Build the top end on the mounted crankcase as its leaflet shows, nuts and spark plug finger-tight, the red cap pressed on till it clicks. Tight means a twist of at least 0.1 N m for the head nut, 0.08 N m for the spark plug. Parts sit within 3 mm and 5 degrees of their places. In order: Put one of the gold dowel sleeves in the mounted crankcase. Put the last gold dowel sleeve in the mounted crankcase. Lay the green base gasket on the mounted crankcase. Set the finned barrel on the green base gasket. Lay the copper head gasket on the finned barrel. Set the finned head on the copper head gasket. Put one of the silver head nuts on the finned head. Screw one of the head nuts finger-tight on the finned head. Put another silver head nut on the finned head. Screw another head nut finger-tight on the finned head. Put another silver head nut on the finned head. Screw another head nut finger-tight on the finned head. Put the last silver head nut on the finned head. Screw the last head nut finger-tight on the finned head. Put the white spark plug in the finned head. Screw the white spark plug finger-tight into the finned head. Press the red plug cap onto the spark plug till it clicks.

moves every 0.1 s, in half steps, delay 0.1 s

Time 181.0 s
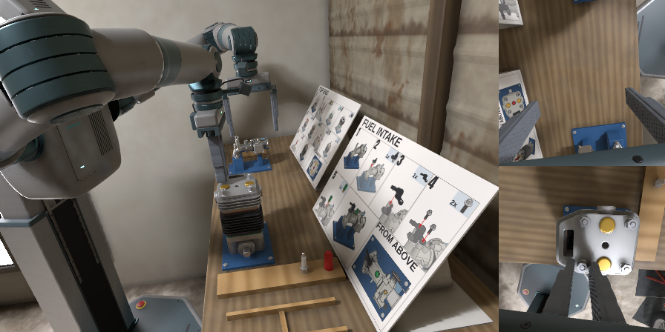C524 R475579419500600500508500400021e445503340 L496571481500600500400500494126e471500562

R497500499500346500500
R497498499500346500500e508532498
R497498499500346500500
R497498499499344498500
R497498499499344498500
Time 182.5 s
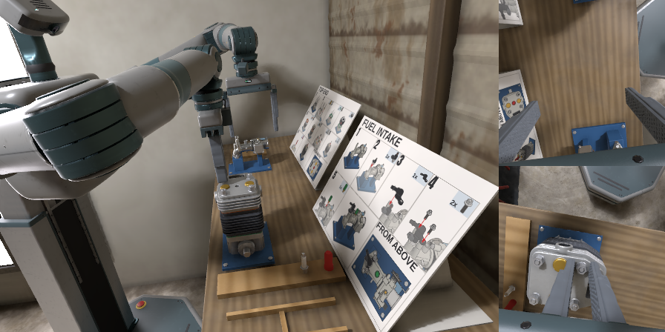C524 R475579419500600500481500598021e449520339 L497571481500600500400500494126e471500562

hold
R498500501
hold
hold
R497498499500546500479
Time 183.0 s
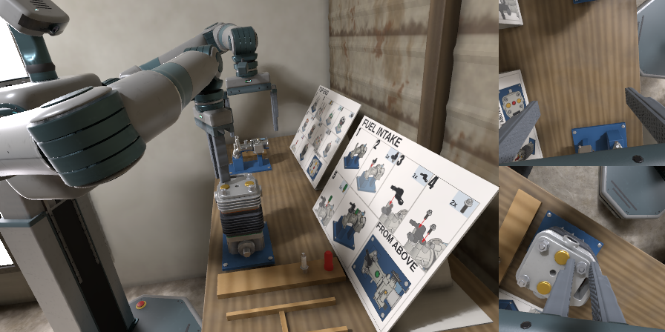C524 R475579419500600500456500590021e449522339 L497571481500600500400500494126e471500562

R497498499500592500500e497484499
R497498499500630500500
R497498499500644500500
R497498499500648500500
R497498499503652501500e494480496
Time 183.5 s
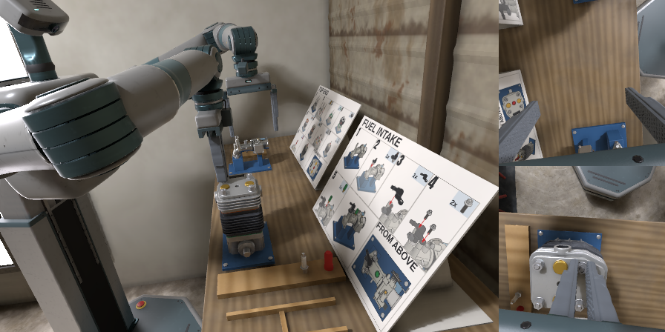C524 R475579419500600500513500599013e449519339 L497571481500600500400500494126e471500562

R497498499503654501500
R497498499503656501500
R496498497501656502500e495472503
R496498497501656502500
R496498497501656502500
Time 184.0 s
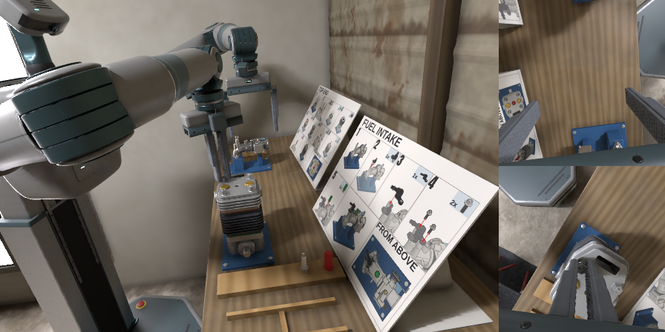C524 R475579420500600501593500536012e448514339 L497571481500600500400500494126e471500562

R495498498500656500500
R495498498501656502500e495474503
R495498498501656502500
R495498498501656502500
R493498499501654502500e495468507
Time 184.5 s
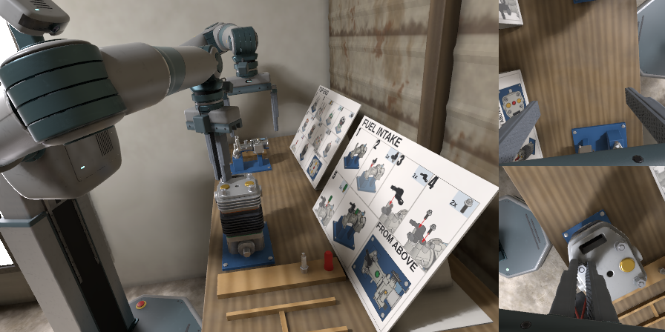C524 R475579420501600501575500434012e446508339 L497571481500600500400500494126e471500562

R493498499501654502500
R493498499501654502500
R493498499501656502500
R493498499502656504500e492466511
R494498501502656504500
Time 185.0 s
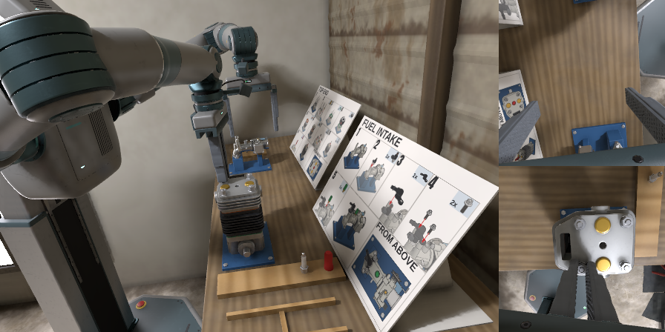C524 R476579419501600500476500403012e445502340 L497571481500600500400500494126e471499562

R494498501502656504500
R494498501501656502500
R494498501501652502500
R495498503501616502500
R495498503501568502500
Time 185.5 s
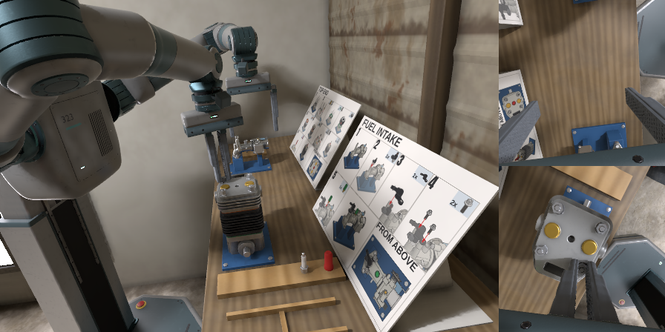C524 R475579419501600500403501476012e443494342 L497571481500600500400500494126e471500562

hold
hold
hold
hold
R495498503500454500515e505510497
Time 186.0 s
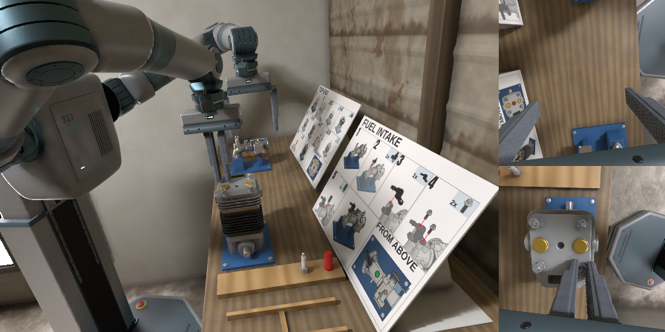C524 R475579419500600500400500506012e442492343 L497571481500600500400500494126e471500562

R495498503500406500509
R495498503500368500500
R497498499500354500500
R499498498500352500500
R499498498499352498500e509538491
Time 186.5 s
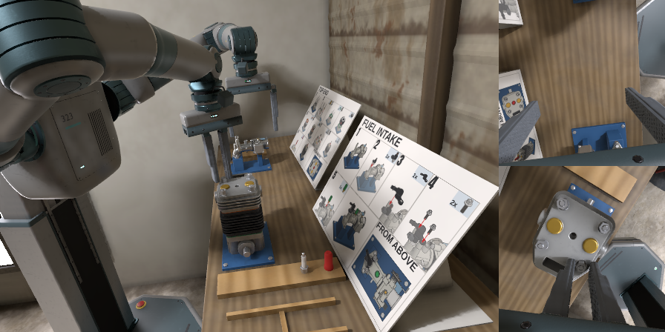C524 R475579420500600500414500449021e444496342 L496571481500600500400500494126e471500562

R497498499499352498500
R497500499499350498500
R497498499499350498500e508532494
R497500499500350500500
R497498499500350500500
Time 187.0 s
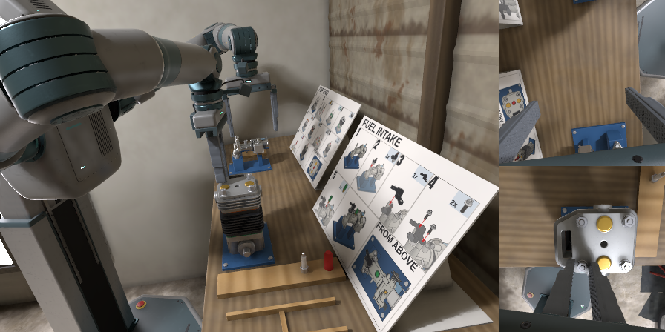C524 R475579419500600500501500400021e445503340 L496571481500600500400500494126e471500562

R497500499500352500500
R497498499499352498500e507532496
R497498499499352498500
R497498499499350498500
R498498501500350500500e507526501
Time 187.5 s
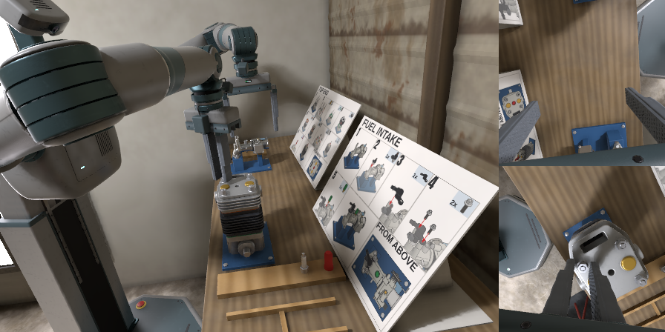C524 R475579419500600500587500450021e447509339 L497571481500600500400500494126e471500562

R497500499500350500500
R500498500499350498500
R497500499499350498500
R497500499499358498500
R497498499499398498500
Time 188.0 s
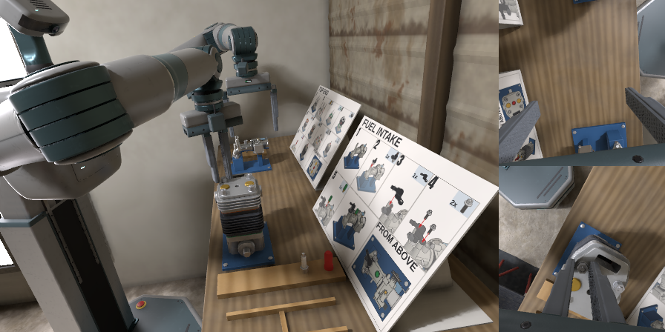C524 R475579419500600500586499551021e448515338 L497571481500600500400500494126e471500562

R497498499500442500500
hold
hold
hold
hold
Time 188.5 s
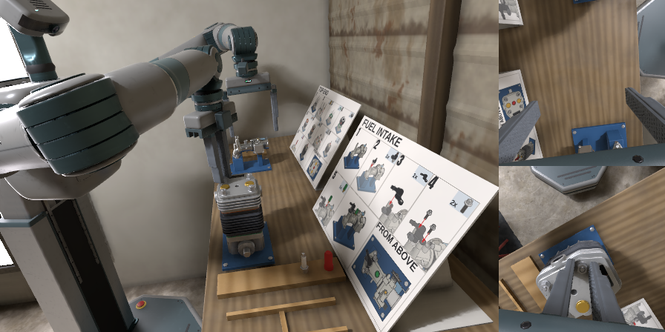C524 R475579419500600501555499584021e448518338 L497571481500600500400500494126e471500562

R497500499500544500479e499488503
R497500499500588500500
R497498499500624500500
R496498497500638500500
R496498497501642502500e496478500
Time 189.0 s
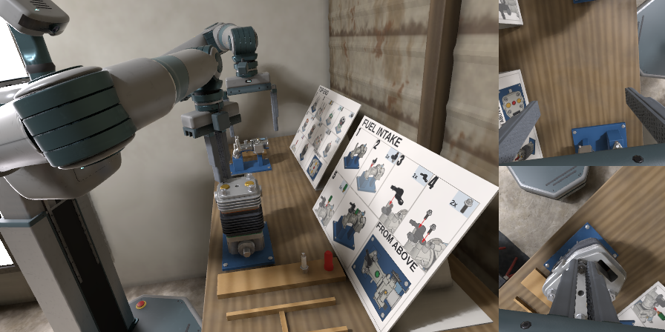C524 R475579420500600501581499559013e448515338 L497571481500600500400500494126e471500562

R496498497501642502500
R495498498501642502500
R495498498501642502500e496474505
R495498498501642502500
R495498498501640502500
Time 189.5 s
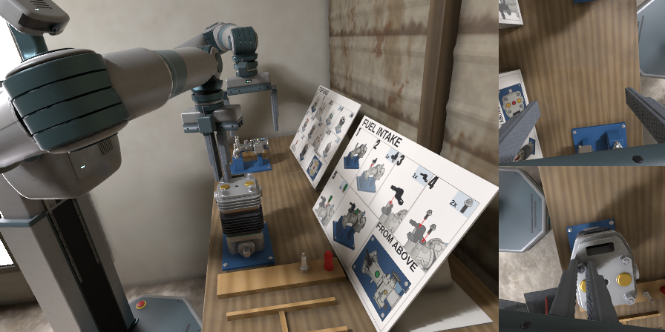C524 R475579420501600500593500464012e447511339 L497571481500600500400500494126e471500562

R495498498501640502500
R495498498501640502500e495472507
R493498499501642502500
R493498499501642502500
R493498499501642502500
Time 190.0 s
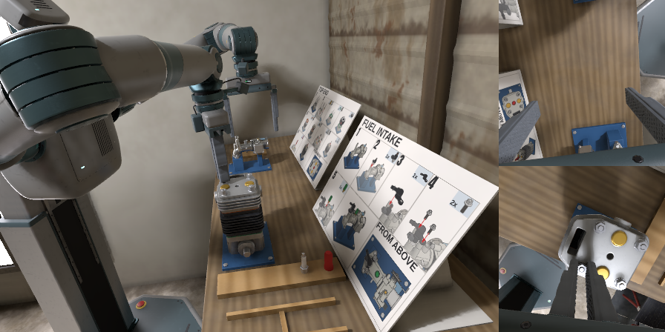C524 R475579419501600500522500402012e445505339 L497571481500600500400500494126e471500562

R494498501501642502500e496470509
R494498501501642502500
R494498501501634502500
R494498501501598502500
hold
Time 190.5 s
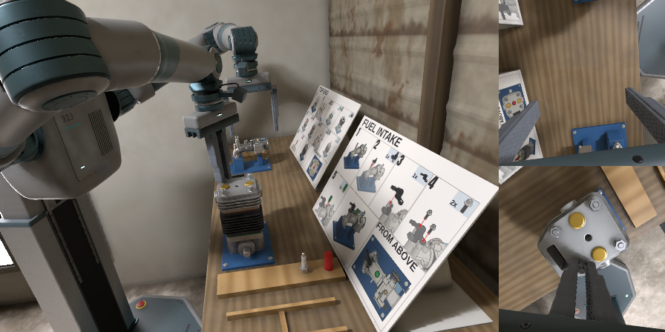C524 R475579419501600500431501428012e444498341 L497571481500600500400500494126e471499562

hold
hold
hold
hold
R494498501503548501500
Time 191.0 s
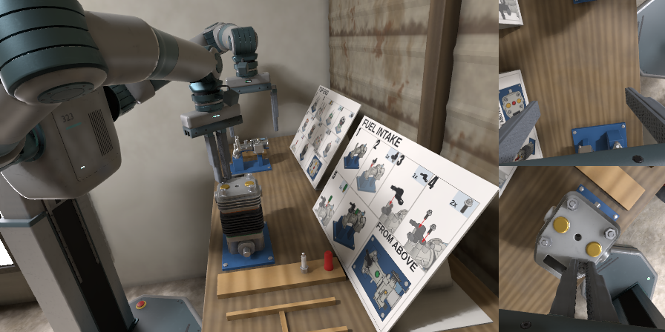C524 R475579419501600500416500446012e444497341 L497571481500600500400500494126e471500562

R494498501503590501500e496480509
R495498503503600501500
R495498503501578502500
R495498503501554502500
R495498503501542502500
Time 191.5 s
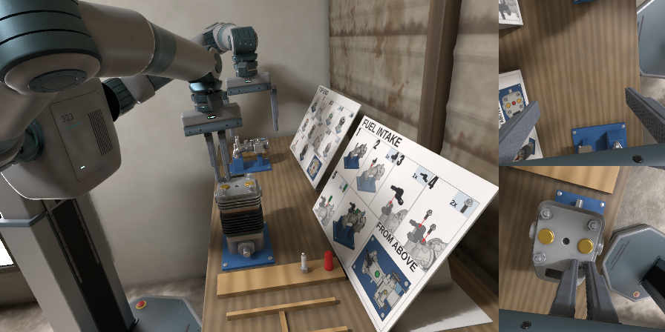C524 R475579419501600500401501489013e443493342 L496571481500600500400500494126e471500562

R495498503501540502500
R495498503501538502500e495470516
R493500504501538502500e477412548
R493500504500538500500e462368578
R494498501500532500500e463376580
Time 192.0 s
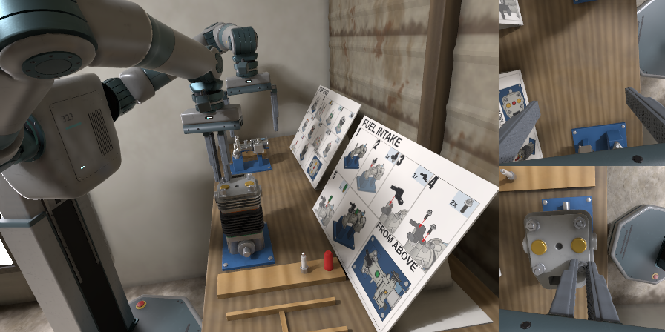C524 R475580419500600500401500516014e441488345 L497571481500600500400500494126e471499562

hold
hold
hold
hold
hold
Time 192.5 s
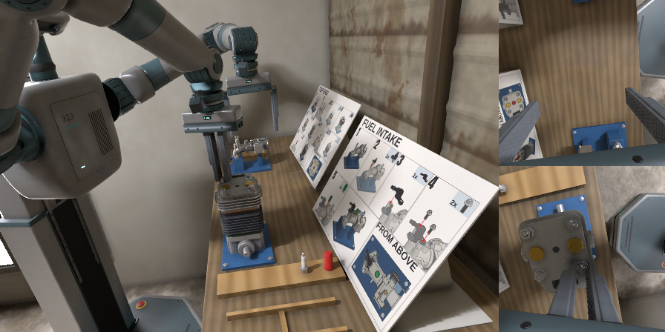C524 R475580419501600500405501530014e436472355 L497572481500600500400500494126e471500562

R493496499500500500515
hold
hold
R497498499
R500494500500498500500
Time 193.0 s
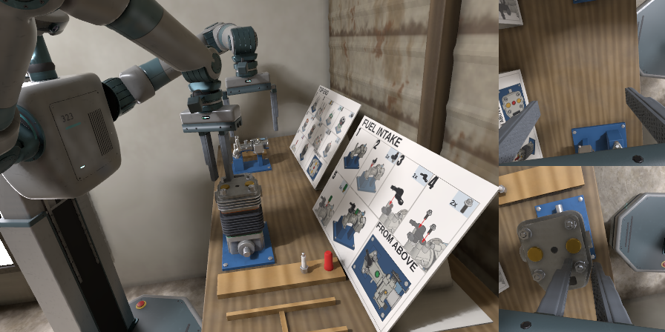C524 R475579419501600500405501530029e435471355 L496571481500600500400500494126e471499562

R500476500500488500500
R504450494500472500500
R519424477500440500500e490518458
R538414456500410500500e492538441
R560436433500384500500e516594418
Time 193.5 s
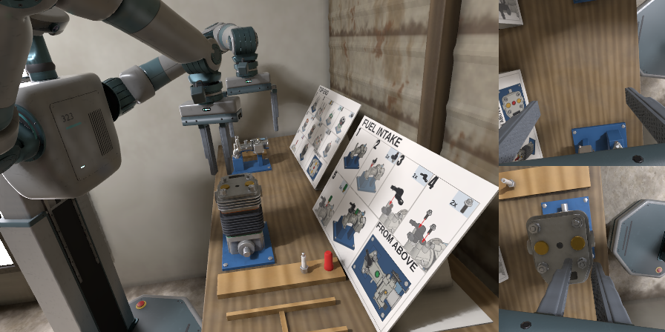C524 R476573419501600500401500517029e434471352 L497571481500600500400500494126e471500562

R578472415497372499500e536646409
R586504409497370499500e546674415
R583520408497374499500e538652438
R577526413499378498500
R571530419499380498500
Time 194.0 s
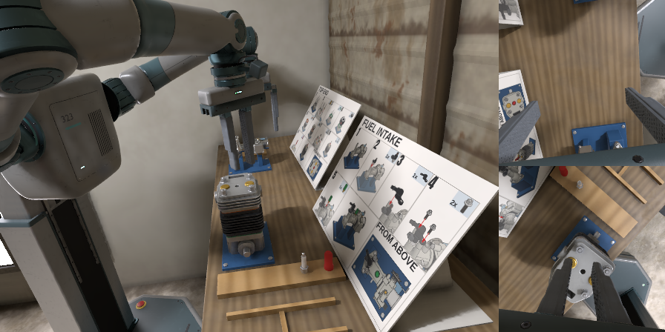C524 R491567404500600501422500437029e439495336 L497572481500600500400500494126e471500562

R569538424499380498500
R568550427499378498500
R567562429499376498500
R562580437498374496500
R553594446498372496500
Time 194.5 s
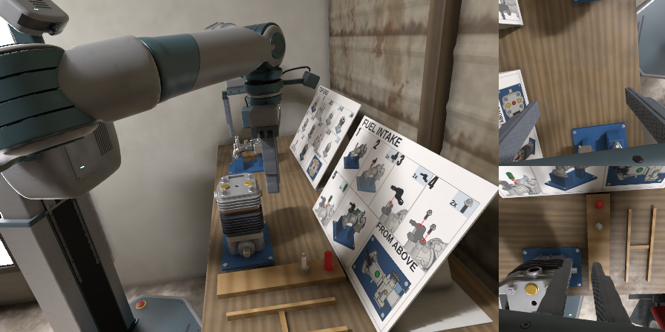C524 R506575389499600501496501400029e442510332 L496571481500600500400500494126e471499562

R541610457498372496500
R530622467499374498500
R518616477499390498500
R508594489499416498500
R503560496499446498500
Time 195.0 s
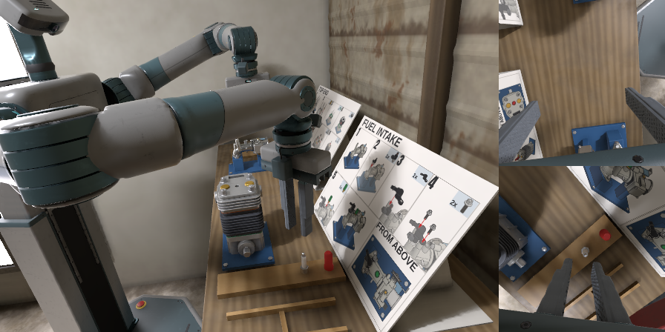C524 R515599380499600500578501438029e445528331 L497571481500600500400500494126e471499562

R500530500
hold
hold
hold
hold
R498514501500494500500
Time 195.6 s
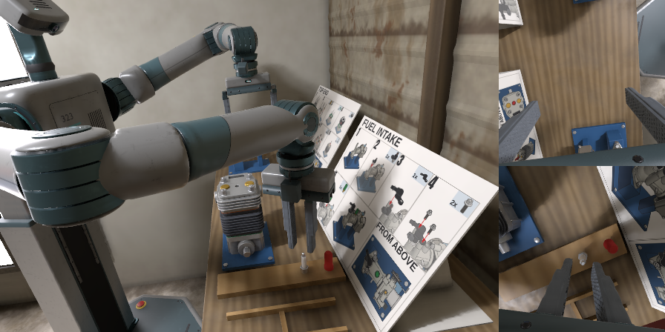C524 R515605380500600500588500452029e445530331 L496571481500600500400500494126e471499562

R498532501501490497500
R498556501
R499568498
R497568499500498500500
R498556501
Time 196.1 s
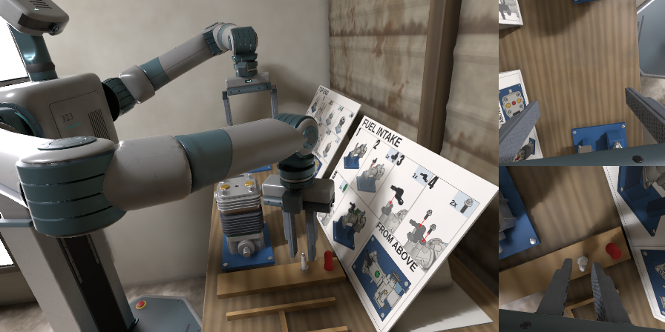C524 R515612380500600500590500456029e445534331 L496571481500600500400500494126e471499562

R498534501
R498516501
hold
hold
hold
